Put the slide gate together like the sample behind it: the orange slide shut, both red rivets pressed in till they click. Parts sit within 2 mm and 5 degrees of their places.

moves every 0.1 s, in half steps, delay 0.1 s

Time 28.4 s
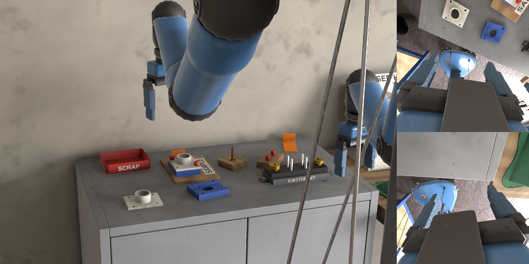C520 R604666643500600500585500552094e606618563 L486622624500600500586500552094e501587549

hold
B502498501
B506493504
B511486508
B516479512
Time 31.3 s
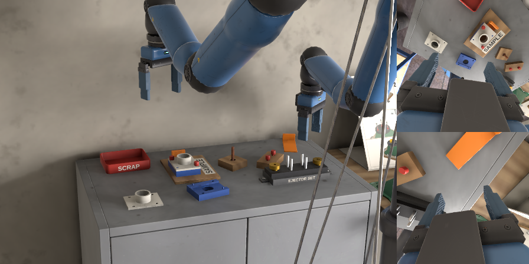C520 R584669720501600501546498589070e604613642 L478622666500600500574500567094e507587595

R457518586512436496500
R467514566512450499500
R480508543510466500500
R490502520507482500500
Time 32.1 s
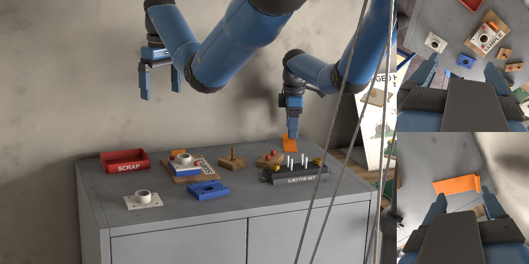C520 R576673735501599511507489599070e599605653 L478622666500600500574500567094e507587595

R499520516
R500524513
R500524507
R501522502
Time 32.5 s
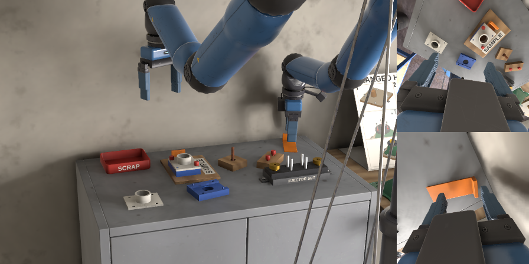C520 R576677738501599510507490599070e598602656 L478622666500600500574500567094e507587595

R500518500
R500512497
hold
R500500500
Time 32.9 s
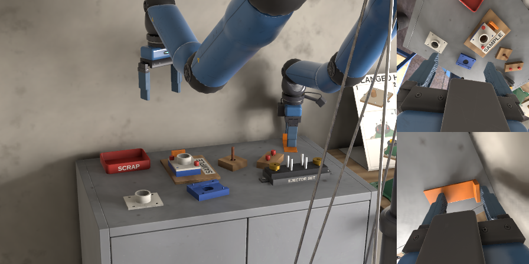C520 R576681738501599510507489599070e598601658 L478622666500600500574500567094e507587595

hold
R500500500498500501460
R499500496493500500460
R500502490488500501460
R500502490488500501460
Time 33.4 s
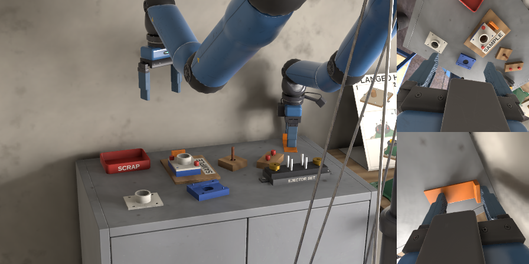C520 R576681737501600508507492599067e597600659 L478622666500600500574500567094e507587595

R500504490488500501460
R499500496493500500461
R500500497
hold
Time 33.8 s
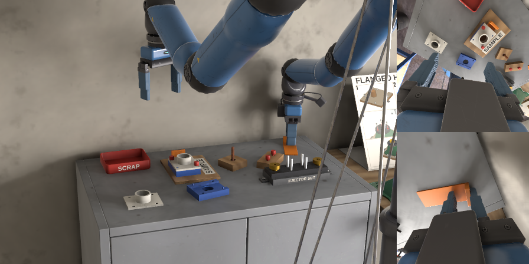C520 R576682736500600500507500600023e597596663 L478622666500600500574500567094e507587595

hold
hold
R500496500
R500478500
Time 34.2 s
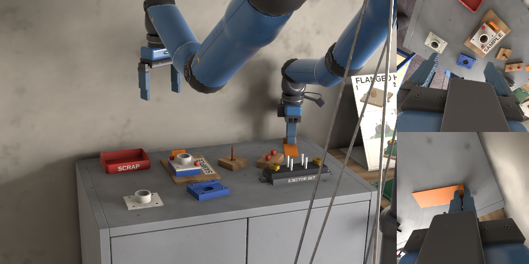C520 R576682735500600500507500600007e597597663 L478622666500600500574500567094e507587595

R500458500
R502436499
R498422494497502500500
R489434479497508500500
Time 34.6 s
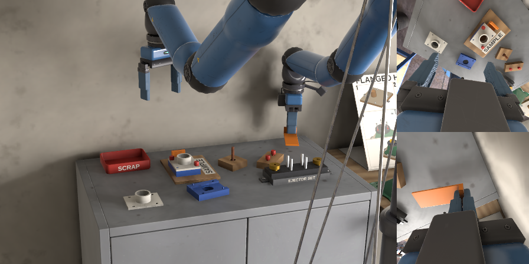C520 R576671736500600501507499600007e598600660 L478622666500600500574500567094e507587595

R475458458500514500500
R462482434500524500500
R450496415498530501500
R442500405500534503500
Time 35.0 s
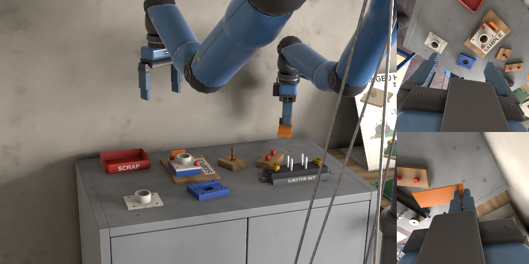C520 R569663724500600500521500598007e597606651 L478622666500600500574500567094e507587595

R441500404500534503500
R443500403501534504500
R444502404501536504500
R442502405501534504500
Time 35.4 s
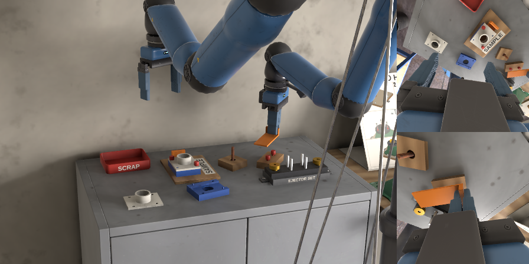C520 R556663703498600502546500589007e597614635 L478622666500600500574500567094e507587595

R441500407502534506500
R442500405504534505500
R442500405504534505500
R442500405504536505500
